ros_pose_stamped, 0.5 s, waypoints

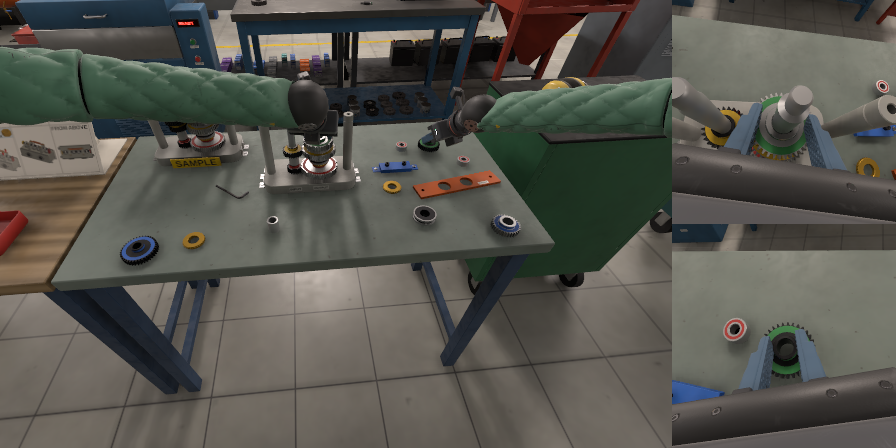R 987 -381 46, 67 24 -71, 34 -94 0, 26. L 884 -36 140, 69 -12 -71, -18 -98 0, 49. Base. Head -6 45. Camera 147 -12 575, 69 -7 -72, -10 -100 0
right_pose: {position: {x: 0.9872, y: -0.3810, z: 0.0456}, orientation: {x: -0.910, y: -0.156, z: -0.378, w: 0.068}}
right_gripper: {position: 0.0264}
left_pose: {position: {x: 0.8843, y: -0.0363, z: 0.1400}, orientation: {x: 0.921, y: -0.082, z: 0.380, w: 0.032}}
left_gripper: {position: 0.0486}
base: {forward: 0.0000, left: 0.0000, turn_left: 0.000}
head: {pan: -0.097, tilt: 0.793}

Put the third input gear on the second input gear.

right_pose: {position: {x: 0.9641, y: -0.3085, z: 0.1256}, orientation: {x: -0.911, y: -0.156, z: -0.376, w: 0.064}}
right_gripper: {position: 0.0006}
left_pose: {position: {x: 0.8499, y: -0.0280, z: 0.1500}, orientation: {x: 0.920, y: -0.085, z: 0.380, w: 0.033}}
left_gripper: {position: 0.0484}
